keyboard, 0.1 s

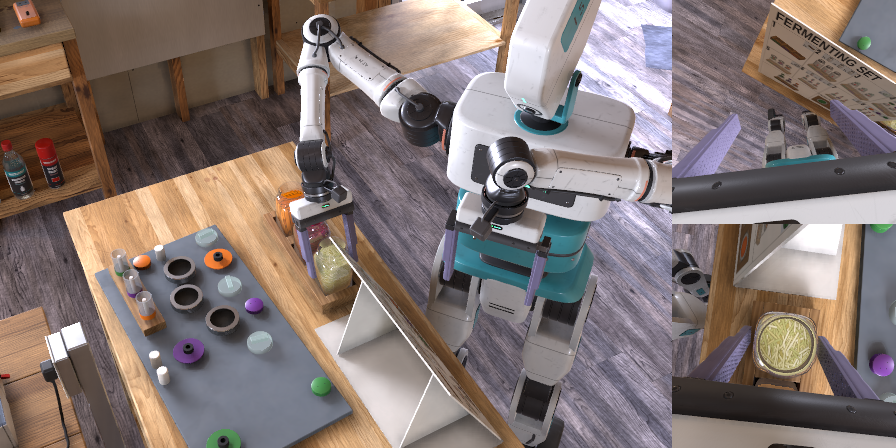R -18 1293 1226, 16 94 -30, -89 0 -45, 92. L 247 1000 901, 0 100 0, -91 0 41, 128. Base. Camera 1374, -1 69 72, 100 1 0

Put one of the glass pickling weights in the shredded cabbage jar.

R> r6
